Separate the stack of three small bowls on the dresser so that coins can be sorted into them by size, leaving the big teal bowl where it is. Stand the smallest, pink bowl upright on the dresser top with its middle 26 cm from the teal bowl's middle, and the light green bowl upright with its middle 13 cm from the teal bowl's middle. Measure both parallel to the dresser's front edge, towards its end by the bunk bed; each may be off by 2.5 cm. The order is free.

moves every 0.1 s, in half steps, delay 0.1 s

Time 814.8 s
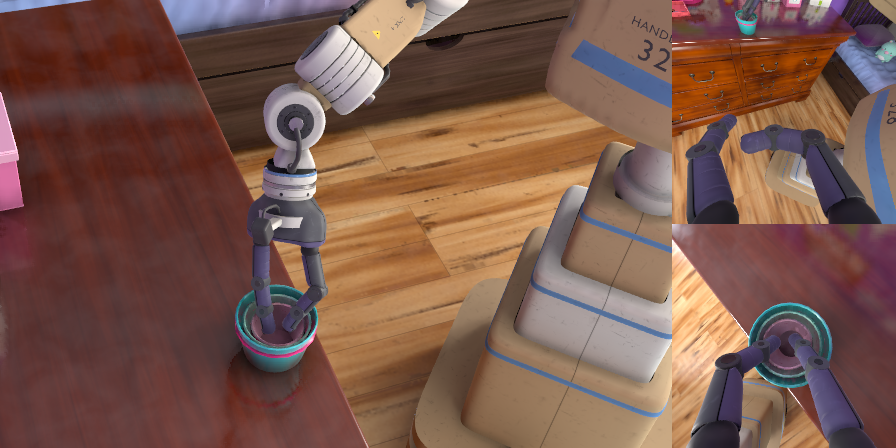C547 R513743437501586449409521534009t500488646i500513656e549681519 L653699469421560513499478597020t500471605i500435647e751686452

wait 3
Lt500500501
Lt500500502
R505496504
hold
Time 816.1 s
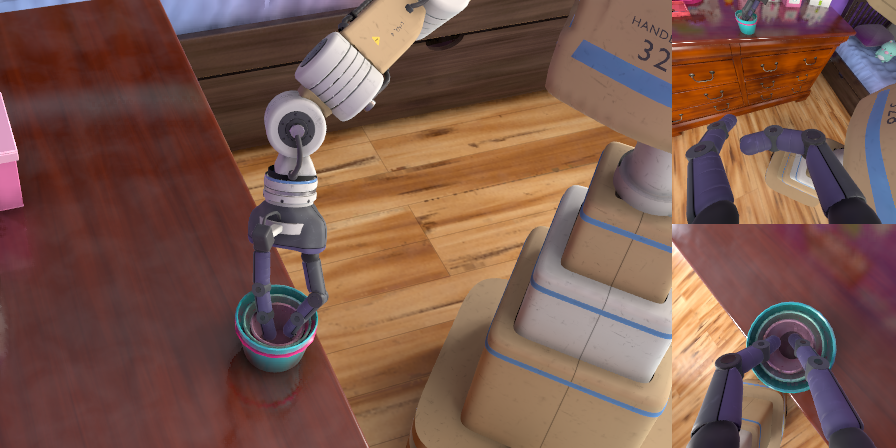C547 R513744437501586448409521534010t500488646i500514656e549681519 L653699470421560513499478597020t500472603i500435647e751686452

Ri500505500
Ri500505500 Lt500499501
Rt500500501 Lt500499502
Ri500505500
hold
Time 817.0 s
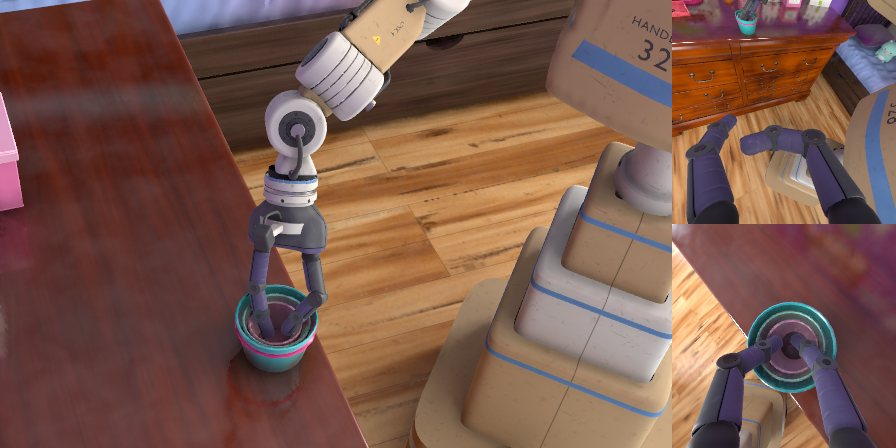C547 R513744437501586448409521534009t500490645i500516654e549681519 L653699470421560513499478597021t500472602i500435647e751686452

hold
Lt500500501
hold
Lt500499502
Lt500499502
hold
R503494505
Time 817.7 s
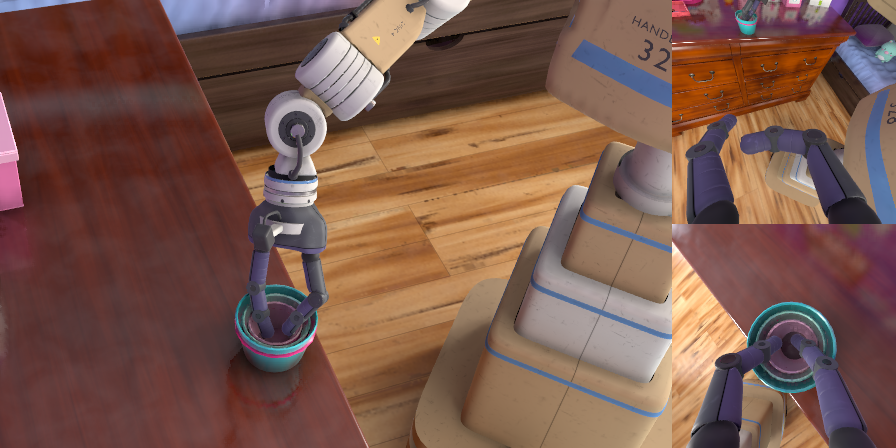C547 R513744437501586449409521534010t500489645i500516654e549681519 L653699470421560513499478597020t500471605i500435647e751686452

R504490507 Lt500501498
R506490506
R505492504
Rt500500501i500505500
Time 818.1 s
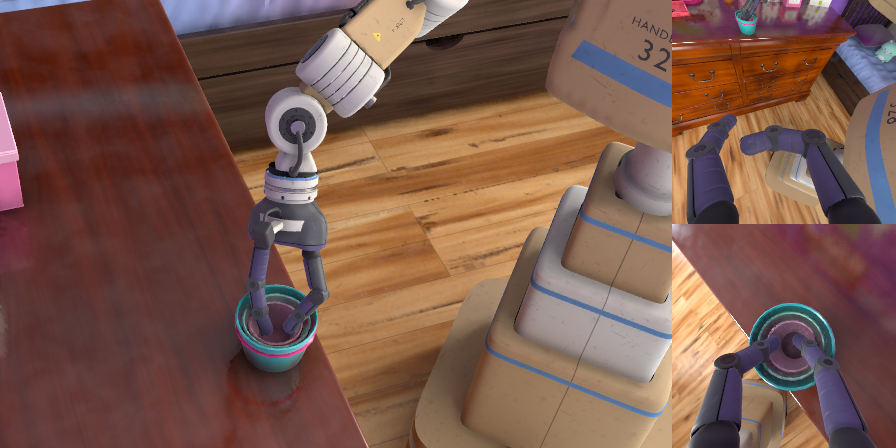C547 R513742437501586448409521534015t500488645i500519655e550681519 L653699470421560513499478597021t500472603i500435647e751686452

Rt500502501i500505499
Lt500499501
Ri500505499 Lt500499502
R502496508
R502490508i500505499
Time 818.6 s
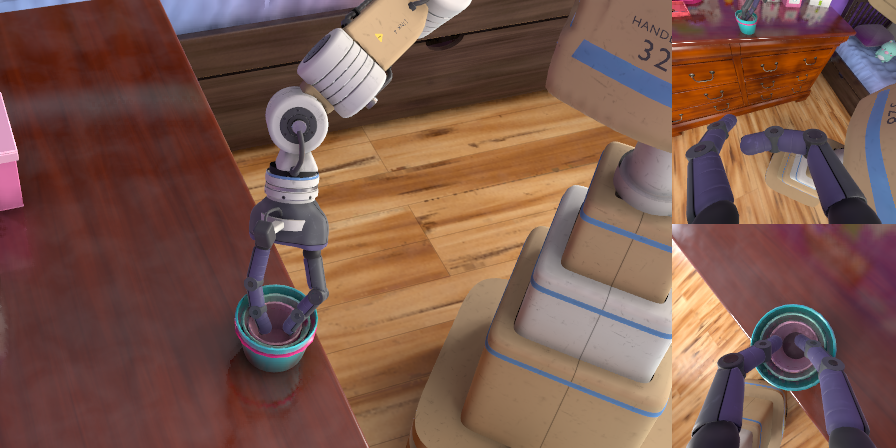C547 R513742437501586449409521534014t500490646i500521653e550680519 L653699470421560513499478597020t500471604i500435647e751686452

R505484504t500498499i500505499
R512478500t500498500i500505499 Lt500501498
R516472500i500505499
R518466499i500505499
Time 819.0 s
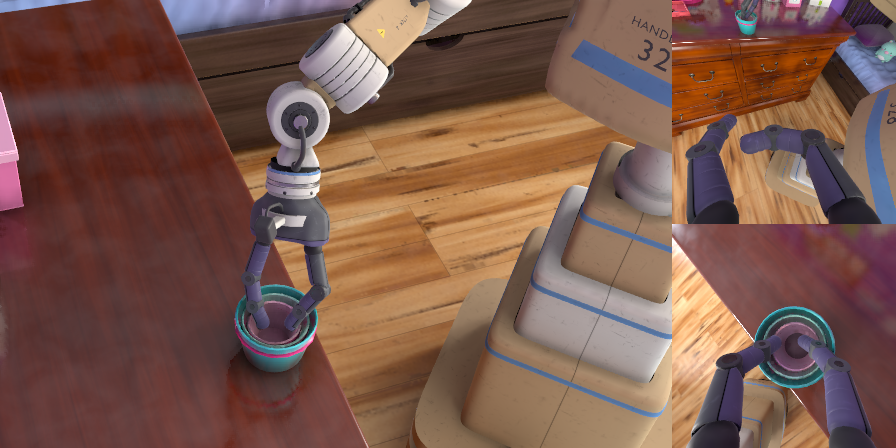C547 R514739436501586448409521534022t500488646i500526652e551678519 L653699470421560513499478597020t500472604i500435647e751686452

R514470501i500505499
R509482504i500505499
Ri500505499 Lt500499501
Ri500505498 Lt500499502
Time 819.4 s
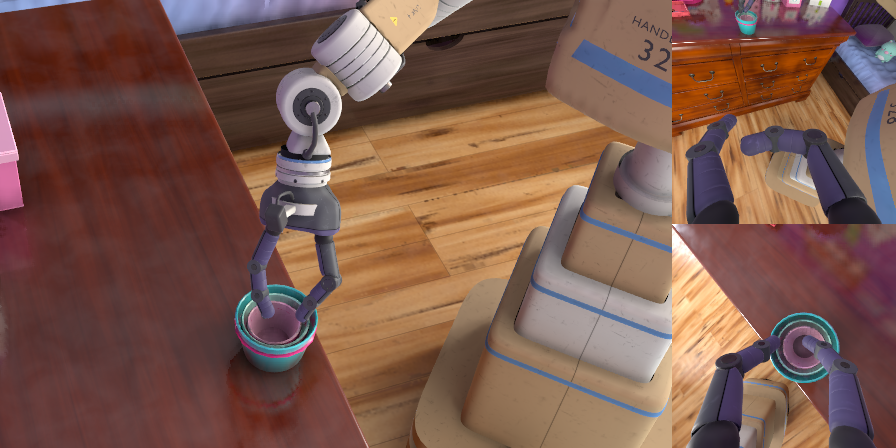C547 R516734435501586448409521534028t500488646i500532651e552676518 L653699470421560513499478597021t500472603i500435647e751686452

Ri500505498
Ri500504498
Ri500504498
Ri500504498 Lt500501498
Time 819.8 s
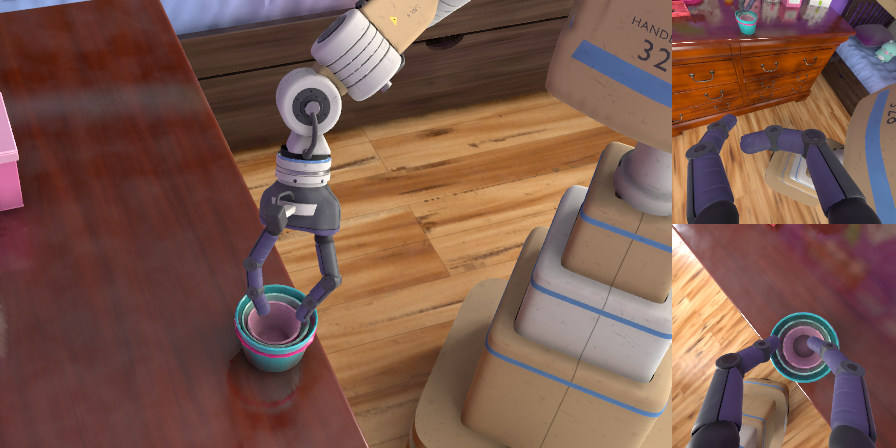C547 R516734435501586448409521534033t500488646i500537649e552676518 L653699470421560513499478597020t500471605i500435647e751686452

hold
hold
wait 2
Lt500499501
Lt500499502
